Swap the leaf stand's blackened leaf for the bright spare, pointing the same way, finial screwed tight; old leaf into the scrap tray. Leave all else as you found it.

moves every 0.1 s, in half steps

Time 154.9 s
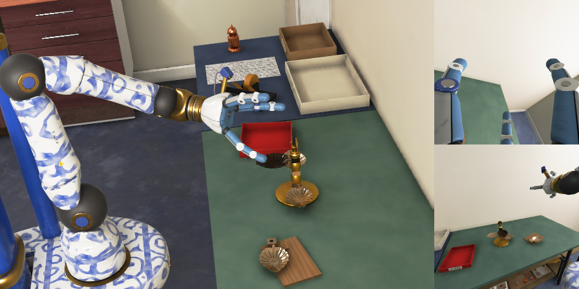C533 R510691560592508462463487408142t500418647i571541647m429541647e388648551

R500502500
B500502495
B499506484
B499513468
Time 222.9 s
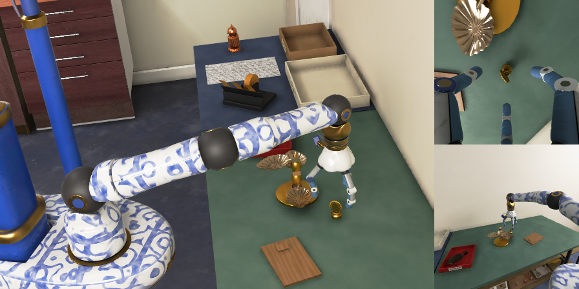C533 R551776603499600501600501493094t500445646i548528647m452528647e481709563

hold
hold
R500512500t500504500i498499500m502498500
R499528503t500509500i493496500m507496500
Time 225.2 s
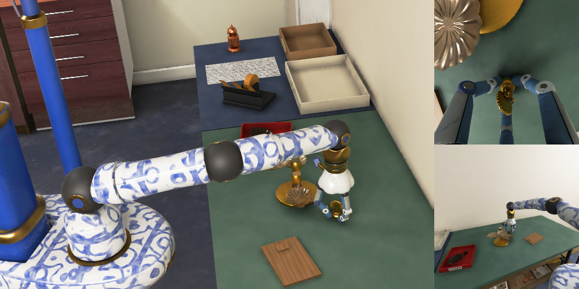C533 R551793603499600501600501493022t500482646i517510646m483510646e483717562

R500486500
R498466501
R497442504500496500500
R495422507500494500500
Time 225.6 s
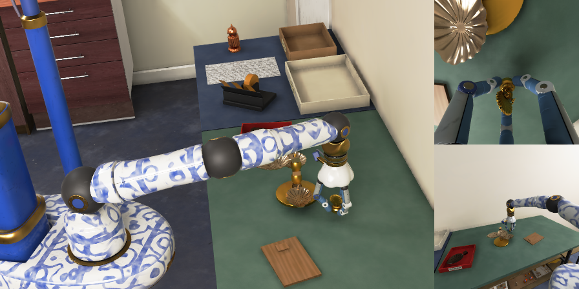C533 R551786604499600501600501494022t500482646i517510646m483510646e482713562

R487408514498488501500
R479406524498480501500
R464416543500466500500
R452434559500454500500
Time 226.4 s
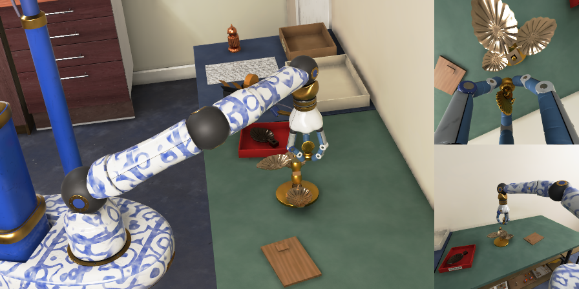C533 R534756625500600500587500549022t500482646i517510646m483510646e476696566

R463478546501464502500
R477488530500476500500
R489496513
R495500503501498502500
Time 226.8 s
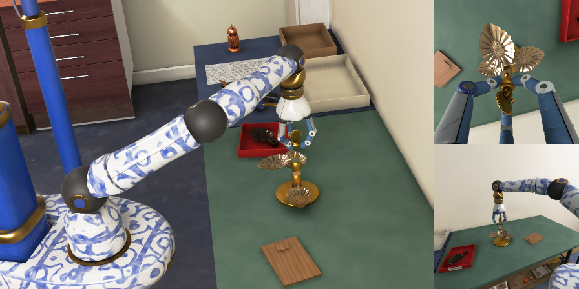C533 R528753632500600500576500566022t500482646i517510646m483510646e475694569

R500502500501500502500
hold
hold
R499506498
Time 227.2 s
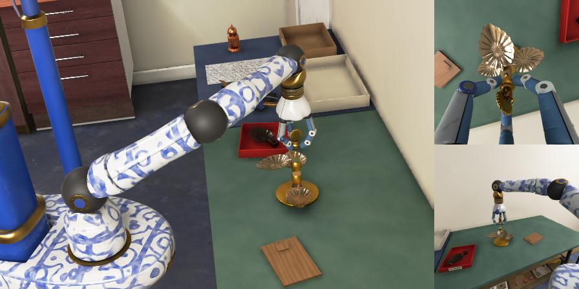C533 R528753632499600501575500566022t500482646i517510646m483510646e475695569

R499510498
R499512498
R499512498
R497514499
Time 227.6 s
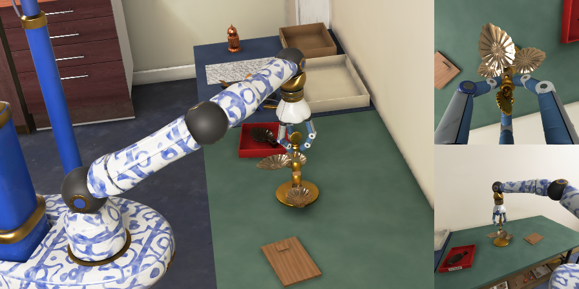C533 R528755632499600501576500566022t500482646i517510646m483510646e476695569

R498514501
R500512500
R500512500
R499512498
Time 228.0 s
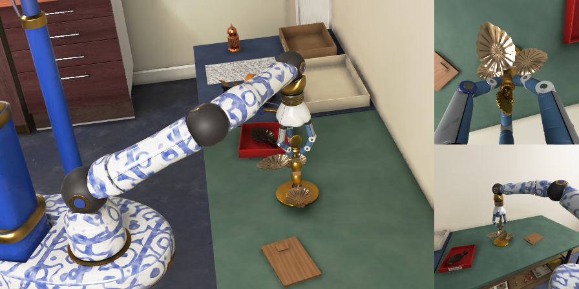C533 R528758632499600501576500566022t500482646i517510646m483510646e476696568

R499512498
R500510500
R500510500
R500508500
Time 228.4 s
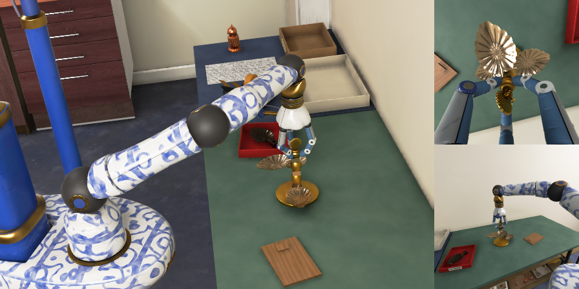C533 R528760632499600501576500566022t500482646i517510646m483509646e477697568

hold
R500506500
R500502500
hold
hold
Rm515493493
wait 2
R500504500500506500500
R500504500500514500500
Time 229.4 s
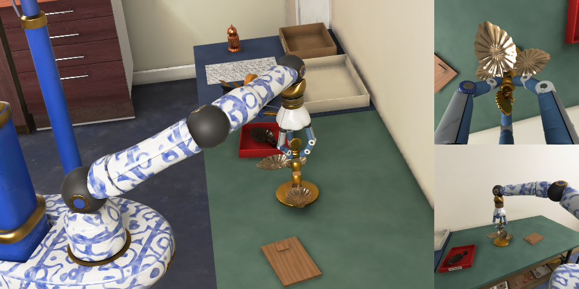C533 R528760632499600501577500564022t500482646i517509646m483510646e477697568

R500504500500534500500
R498504501500558500500
R498504501500582500500
R498504501500600500500
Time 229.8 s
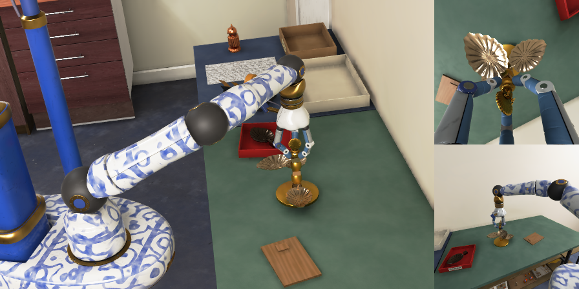C533 R527760632499600501596500528022t500482646i517509646m483510646e476695569

R501504502500608500500
R501504502500610500500
R500504500500608500500
R500504500500608500500
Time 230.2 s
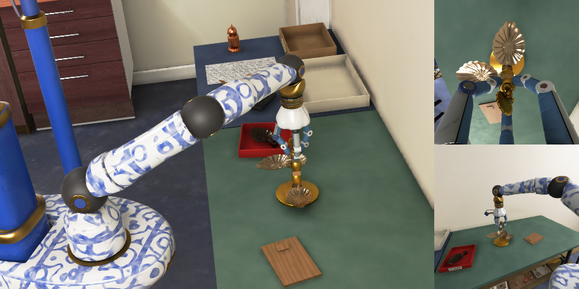C533 R527760632499600500590501457022t500482646i517509646m483510646e474692571

R500504500502610499500
R502504499502610499500
R502504499500608500500
R502504499500610500500i484493492m513491493
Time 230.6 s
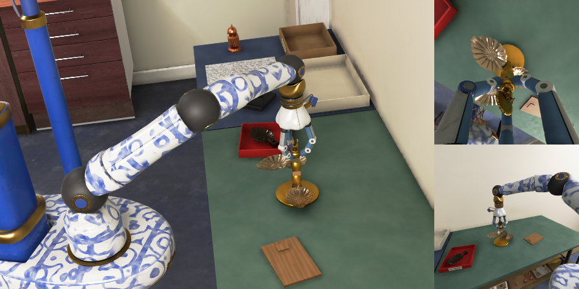C533 R528760632499600500520501402022t500482646i518509646m484510646e472688573

R502504499500608500500e487482518
R502504499500608500500
R502504499500610500500
R501504497500608500500
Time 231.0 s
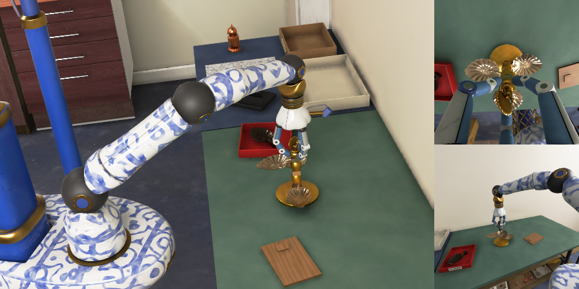C533 R528760632499600501441500419022t500482646i517509646m483509646e469685577

R501504497500608500500e492490506
R499504498500610500500e496496502
R499504498500608500500e500498500
R499504498500610500500e501500497
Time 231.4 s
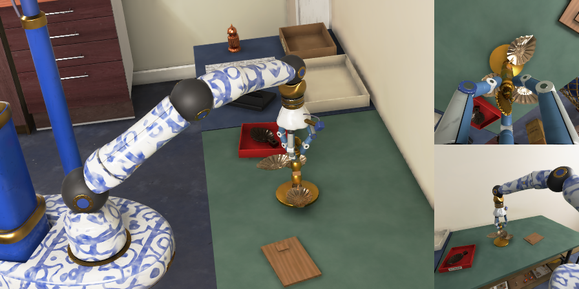C533 R528760632499600501402500478022t500482646i517509646m483509646e469684577

R499506498500610500500
R499504498500610500500e499498503
R499504498500608500500
R499504498500610500500e502500499
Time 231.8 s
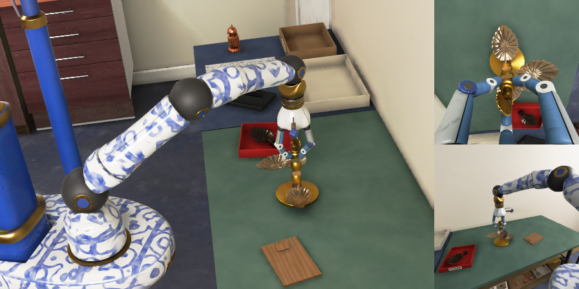C533 R528760631500600501425499566022t500482646i517510646m483509646e468683578

R499504498500608500500
R499504498501608502500m515493493e502502499
R498504501500610500500
R500504500500608500500
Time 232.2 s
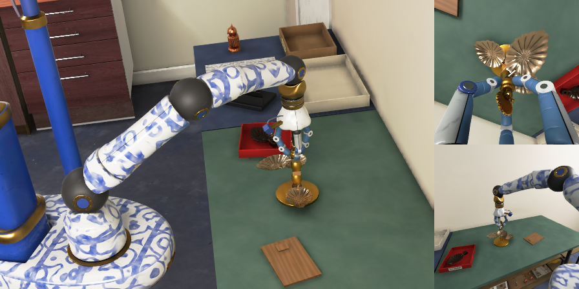C533 R528760631499600501487499599022t500483645i517510646m483510646e468683578

R498504501500610500500
R500504500500602500500
R500504500500564500500
hold
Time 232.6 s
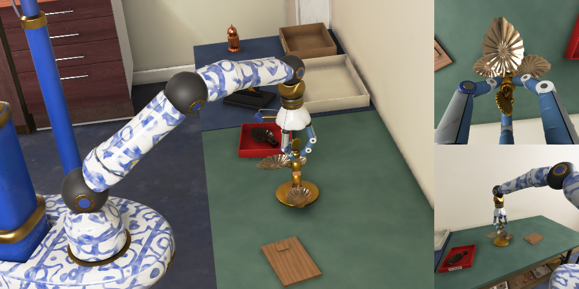C533 R528760631500600500561500579022t500483645i517510646m483510646e466681581

hold
hold
Rt500506498i492496497m507496497
R501504502501496502500t500501500i499500500m501500500
R501504502501488502500t500499500i501500500m499500500
